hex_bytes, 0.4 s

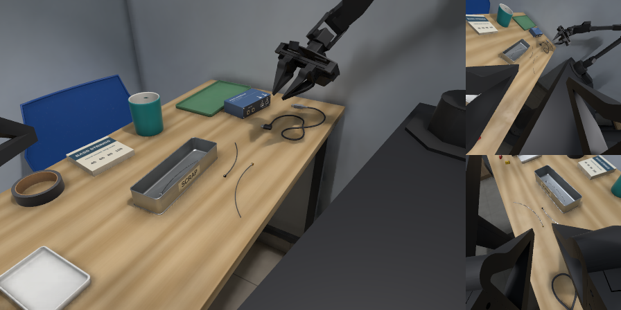R 101 267 651, -61 63 -48, -68 -10 73, 25. L -175 121 193, 39 36 85, 88 -41 -23, 66. Camera 415, -1 55 84, 100 1 0

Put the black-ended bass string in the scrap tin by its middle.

79E91BA7AADB7A06488A5800800800800800800000
